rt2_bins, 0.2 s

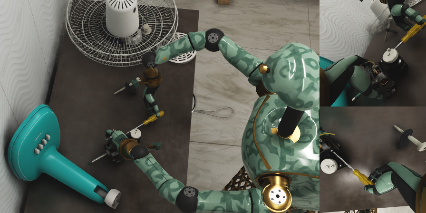R 421 -165 47, -45 74 -50, 36 -36 -86, 10, tips 13 26 105, 19 49 105, 3 49 105. L 532 -36 48, 14 -10 -99, -68 72 -17, 71, tips 3 1 103, 18 -84 106, 3 -81 105. Camera 373 715 1615, 2 -50 -86, -100 -9 3

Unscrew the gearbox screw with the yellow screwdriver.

0 128 129 129 82 91 131 253 128 128 128 128 128 128 128 128 128 128 128 128 128 128 128 78 128 128 128 128 128 128 128 128 128
